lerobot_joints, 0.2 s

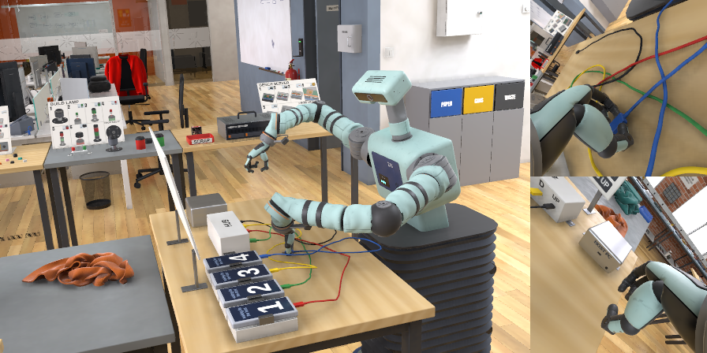R joints 87 104 -62 124 102 -74 71, 498 -331 131, 0 0 -100, 100 0 0, 14, tips 14 21 90, 14 58 91, 6 36 62. L joints 80 54 -59 83 142 -95 -42, 535 137 -2, 2 5 -100, 39 92 6, 4, tips 15 -27 89, 16 -50 91, 5 -37 56. Torso joints 162. Base. Camera 1010 1603 696, -26 -92 -28, -96 28 -5
{"right_j1.pos": 87.1, "right_j2.pos": 103.7, "right_j3.pos": -62.4, "right_j4.pos": 123.9, "right_j5.pos": 101.8, "right_j6.pos": -74.1, "right_j7.pos": 70.6, "right_grip.pos": 17, "right_thumb_x.pos": 14.0, "right_thumb_y.pos": 20.5, "right_thumb_z.pos": 90.2, "right_index_x.pos": 14.1, "right_index_y.pos": 57.9, "right_index_z.pos": 91.4, "right_middle_x.pos": 5.7, "right_middle_y.pos": 36.4, "right_middle_z.pos": 62.2, "left_j1.pos": 80.3, "left_j2.pos": 53.5, "left_j3.pos": -59.4, "left_j4.pos": 83.2, "left_j5.pos": 141.9, "left_j6.pos": -95.1, "left_j7.pos": -42.0, "left_grip.pos": 5, "left_thumb_x.pos": 15.1, "left_thumb_y.pos": -26.8, "left_thumb_z.pos": 89.2, "left_index_x.pos": 15.9, "left_index_y.pos": -50.3, "left_index_z.pos": 91.2, "left_middle_x.pos": 5.3, "left_middle_y.pos": -36.6, "left_middle_z.pos": 56.5, "t1.pos": 161.6, "forward.pos": 0.0, "left.pos": 0.0, "turn_left.pos": 0.0}

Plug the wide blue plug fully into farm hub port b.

{"right_j1.pos": 87.1, "right_j2.pos": 103.7, "right_j3.pos": -62.4, "right_j4.pos": 123.9, "right_j5.pos": 101.8, "right_j6.pos": -74.1, "right_j7.pos": 70.6, "right_grip.pos": 17, "right_thumb_x.pos": 14.0, "right_thumb_y.pos": 20.3, "right_thumb_z.pos": 90.2, "right_index_x.pos": 13.9, "right_index_y.pos": 57.9, "right_index_z.pos": 91.3, "right_middle_x.pos": 5.7, "right_middle_y.pos": 36.4, "right_middle_z.pos": 62.4, "left_j1.pos": 80.3, "left_j2.pos": 53.5, "left_j3.pos": -59.4, "left_j4.pos": 83.1, "left_j5.pos": 141.8, "left_j6.pos": -95.2, "left_j7.pos": -42.0, "left_grip.pos": 0, "left_thumb_x.pos": 15.9, "left_thumb_y.pos": -35.3, "left_thumb_z.pos": 86.0, "left_index_x.pos": 17.2, "left_index_y.pos": -40.8, "left_index_z.pos": 86.4, "left_middle_x.pos": 5.3, "left_middle_y.pos": -36.5, "left_middle_z.pos": 55.5, "t1.pos": 161.5, "forward.pos": 0.0, "left.pos": 0.1, "turn_left.pos": 0.0}
